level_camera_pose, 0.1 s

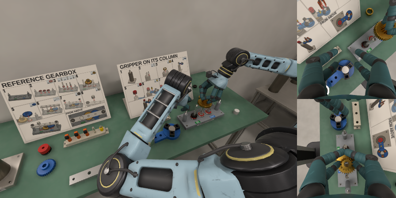R 262 444 507, -46 88 -15, -32 0 95, 0, tips 19 -9 126, 19 2 124, -19 22 131, -19 -21 131. L 122 439 460, 16 87 46, 95 -1 -32, 39, tips 19 28 131, 19 -28 131, -19 -28 131, -19 28 131. Base. Camera 588, -2 66 75, 100 3 0
R566611377454588485468500595000t500500500i500500500m500500500r500500500 L530610365516587546595499468039t500500500i500500500m500500500r500500500 B500500500

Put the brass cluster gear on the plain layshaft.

R566612376455588482464501593000t500506497i500490494m500468484r500532484 L531610365516587546595499468039m500500501
